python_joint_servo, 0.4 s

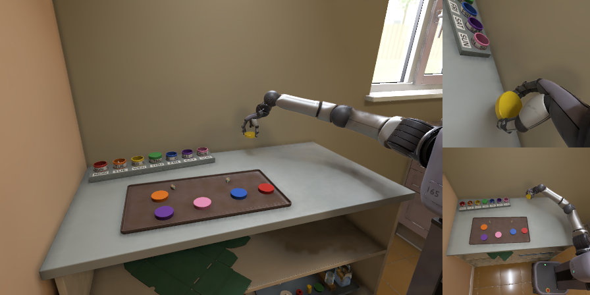R joints 121 90 71 61 -111 -66 24, 399 -682 114, 0 0 -100, 61 -80 0, 52, tips 13 6 105, 20 70 106, 5 70 105, -8 36 47. Torso joints 726. Base. Camera 737 407 461, -17 -92 -35, -98 18 0
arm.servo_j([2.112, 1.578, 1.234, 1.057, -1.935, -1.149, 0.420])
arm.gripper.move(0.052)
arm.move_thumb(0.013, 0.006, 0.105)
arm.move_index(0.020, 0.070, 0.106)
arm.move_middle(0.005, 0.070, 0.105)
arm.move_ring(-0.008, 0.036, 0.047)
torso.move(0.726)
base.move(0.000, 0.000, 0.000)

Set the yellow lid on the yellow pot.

arm.servo_j([2.110, 1.574, 1.232, 1.054, -1.933, -1.148, 0.422])
arm.gripper.move(0.037)
arm.move_thumb(0.013, 0.018, 0.104)
arm.move_index(0.019, 0.066, 0.106)
arm.move_middle(0.005, 0.063, 0.104)
base.move(0.029, 0.003, 0.000)
